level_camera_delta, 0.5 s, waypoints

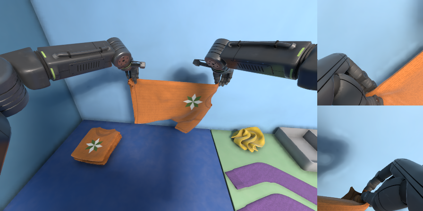R 263 250 538, 14 98 17, 61 -22 77, 0, tips 16 41 102, 16 53 106, 2 39 104, -11 41 102, -23 42 92. L -107 249 576, 2 98 22, -10 22 -97, 1, tips 14 -25 104, 18 -39 104, 3 -37 105, -10 -38 102, -23 -39 92. Base. Head 5 34. Camera 1408, 0 57 82, 100 0 0

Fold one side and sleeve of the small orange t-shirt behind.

R499541494497500503500t502530479i501476490m502493496l500500500 L499541494502500500499t504464481i497520488m501510494l500500500 B500500500
